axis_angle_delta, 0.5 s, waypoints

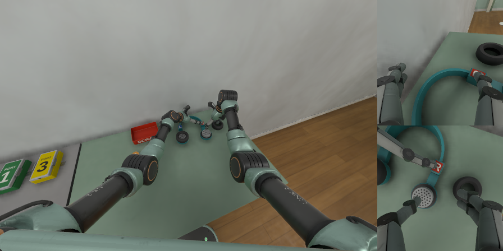R 675 -115 882, 17 16 -97, 69 -72 1, 70, tips 0 -46 145, 12 41 147, -12 41 146. L 772 4 857, 67 -53 -52, -69 -70 -18, 126, tips 0 76 145, 12 -74 147, -12 -74 147. Base. Camera 133 4 1461, 67 3 -74, 5 -100 0

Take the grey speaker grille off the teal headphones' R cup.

right position: -3.2 3.3 -1.4; rotation: -0.63 0.74 -0.25 13.9; gripper: 6.1; thumb: 0.0 0.5 0.0; index: 0.0 -0.1 0.0; middle: 0.0 -0.1 0.0
left position: -0.1 0.1 -0.5; rotation: 0.94 -0.29 -0.18 1.1; gripper: 12.6; thumb: 0.0 -0.1 0.1
